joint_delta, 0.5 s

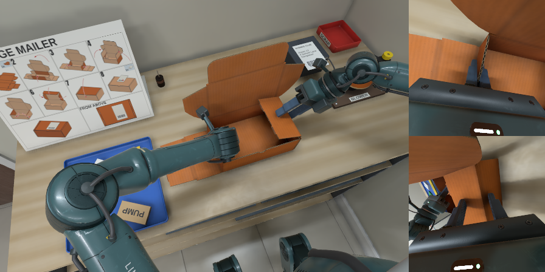R joints 97 52 -100 99 -61 54 -142, 498 -134 91, 11 62 -77, 1 -78 -63, 48. L joints 110 22 -125 106 -113 56 -86, 521 85 18, 50 0 -86, 1 -100 0, 2. Torso joints 300. Base. Camera 196 175 678, 46 -10 -88, -29 -96 -5

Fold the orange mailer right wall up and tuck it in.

R599435383592197466780499 L483496490495471491519498
